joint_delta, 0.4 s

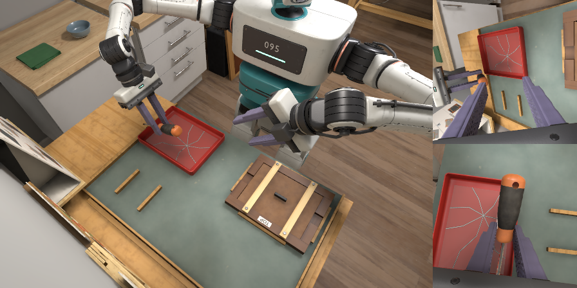R joints 108 54 -100 99 -62 76 -46, 469 -179 141, 0 40 -92, 100 -1 -1, 26. L joints 115 56 -93 106 136 -68 49, 419 91 267, 0 -70 -72, 0 72 -70, 58. Torso joints 376. Base. Camera 800 295 798, -46 -37 -81, -59 80 -2

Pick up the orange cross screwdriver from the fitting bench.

R484450531579539365598474 L503501496499504507498500 B500500500
